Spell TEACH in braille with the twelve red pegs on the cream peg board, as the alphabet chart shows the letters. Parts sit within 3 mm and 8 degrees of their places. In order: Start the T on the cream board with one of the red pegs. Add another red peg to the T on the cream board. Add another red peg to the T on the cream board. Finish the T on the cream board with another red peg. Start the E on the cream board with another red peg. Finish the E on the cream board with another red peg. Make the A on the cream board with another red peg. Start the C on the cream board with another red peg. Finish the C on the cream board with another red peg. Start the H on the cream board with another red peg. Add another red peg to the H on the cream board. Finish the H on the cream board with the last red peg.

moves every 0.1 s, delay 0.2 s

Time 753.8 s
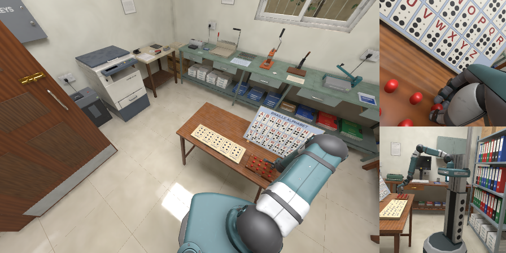C551 R651731341500600500578500563010t515533625i521559625m504557626e610594303

R500488500t501510497
R500483500
R499480500m500496498
R497478501t501511496i500492497
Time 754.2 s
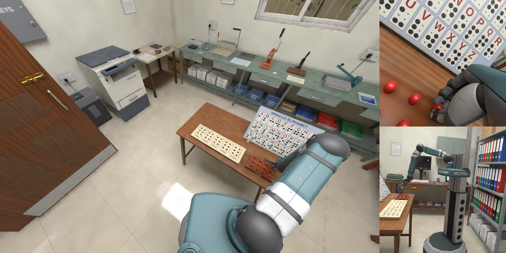C551 R651728341500600500578500563008t515535624i521558625m504557626e609592303

R493479505500498500500
R480485514500495500500i500491497
R466492524500492500500t501512496
R459497529500490500500
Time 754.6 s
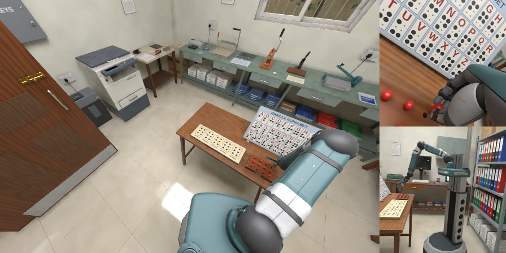C551 R650720342500600500577500564008t515535624i521558625m504557625e607584302

R456500530500489500500
R455500531500489500500t501513496i499491497m501496498
R455500532500489501500t502514496i499490497
R455500532500489501500
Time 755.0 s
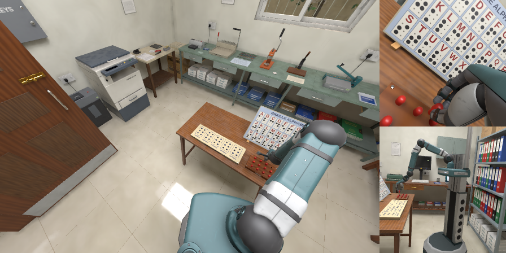C551 R634717353501600500568499574007t515535624i522558625m504557625e598581309

R455500532500488500500
R454500531500488500500
R454500531500489500500
R454500531500489501500
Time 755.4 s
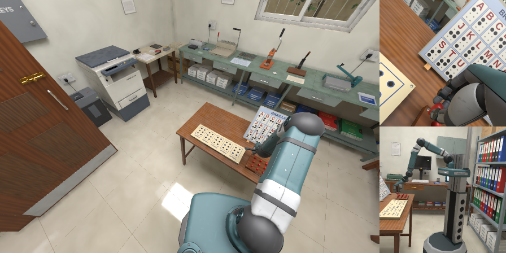C551 R616718366500600500554500584007t515535624i522558626m504557625e588581317

R454500531500489500500
R454500531501489500500
R454500531501490500500
R455500531500490501500
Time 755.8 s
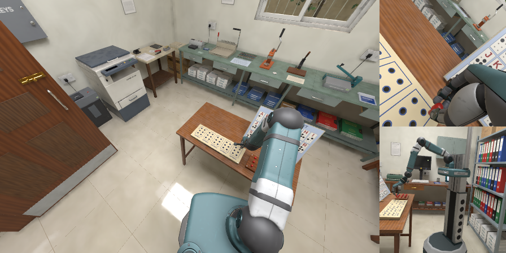C551 R597718379500600499539500592007t515535624i522558626m504557625e577582323

R455500531500490500500
R454500531500490500500
R454500530500491500500
R454500530500491500500
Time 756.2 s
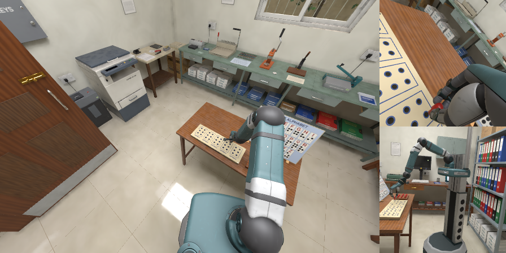C551 R578718392500600500525500597007t515535624i522558626m504557625e565584328

R455499531501491500500
R455500530501492500500
R455500530500492500500
R455500530500492500500
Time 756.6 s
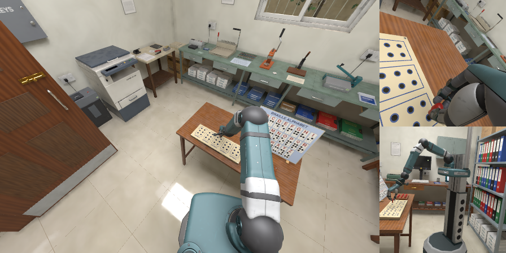C551 R559718405500600500511500599007t515535624i522558626m504557625e555589332

R456499530501493500500
R459501527501494500500i498489495
R464504523500494500500
R474506517500496500500
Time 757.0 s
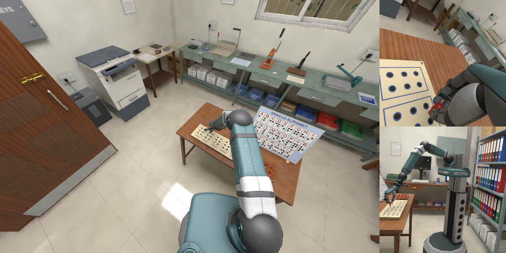C551 R541718418500600500499500600007t515535624i522558626m504557625e545596335

R483507511501498500500
R491507505
R497507501
R500505500500500500500
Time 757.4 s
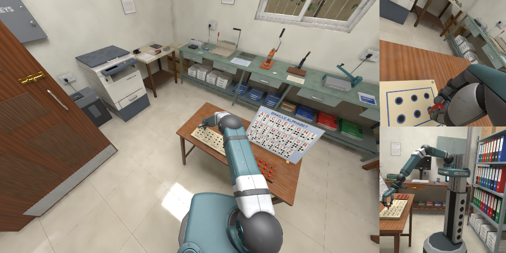C551 R529720426500600500493500600007t515535624i521558625m504557625e540604336

hold
hold
R500499500
hold
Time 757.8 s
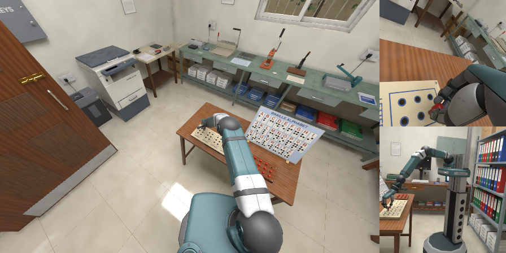C551 R528722427500600500492500600007t515535624i521558625m504557625e539607336

hold
R497502496
R495505493500499500500
R496507494
R498507498
R499509500
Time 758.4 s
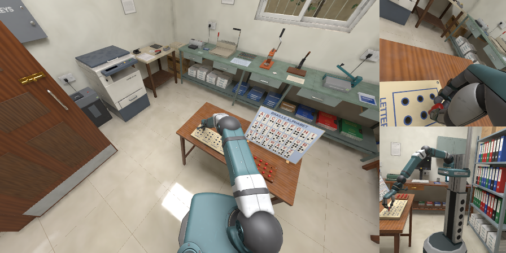C551 R527723425500600500492500600007t515535624i521558625m504557625e539606336

R500510500
R500508499t503514495i499490496
hold
R500500500
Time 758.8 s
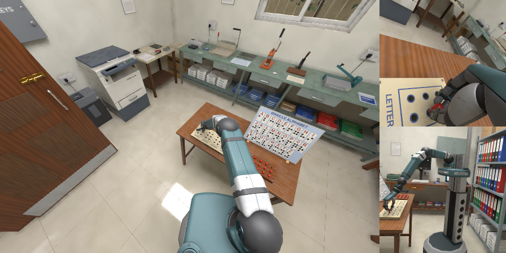C551 R527727425500600500491500600007t515535624i521558625m504557625e538609336

hold
R500500500t502510497i500492498m500497499
R500505500t500504499i500497499m500499500
R500510500t500499500i500501500m500501500
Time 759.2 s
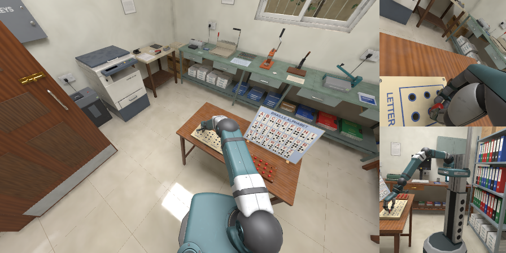C551 R527728425500600500491500600007t516535624i521558625m504557625e538610337

R500508499t500497500i499503500m500503500
R500503500t500496500i499504500m500505500
hold
Ri500502500m500503500
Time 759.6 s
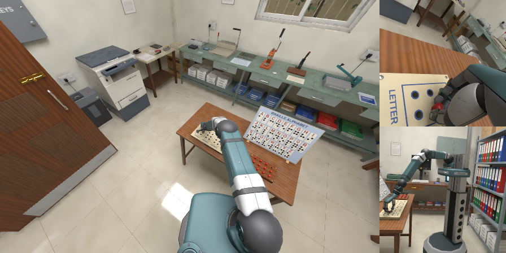C551 R527730424500600500491500600011t516533624i521560626m504558625e538613337

R500500501i501501500m500502500
R500498501
R500490500
R501481500t499499500
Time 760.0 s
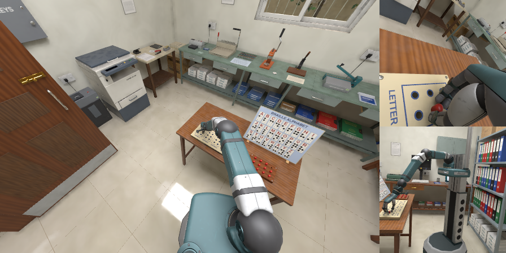C551 R527730425500600500491500600018t516531624i520563626m504563625e538613337

R503475498
R509474493500501500500t500498500i500502500m500502500
R523482482500504500500t500498500
R536491472500506500500
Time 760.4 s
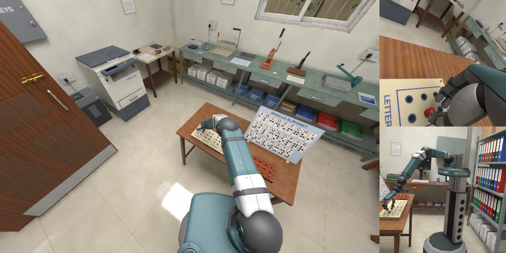C551 R527724425500600500491500600019t515530624i521564626m504564625e539606336

R543498467500507500500
R544500467499508500500
R544500467499508500500
R544500467500508500500
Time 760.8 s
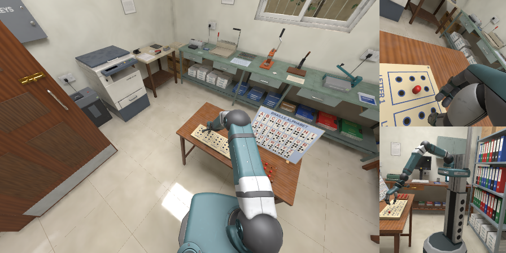C551 R540719414500600501499499600022t515528624i521565626m504565625e545594334

R544500467500509500500
R545500467499509500500
R545500467499509500500
R545500466499509500500
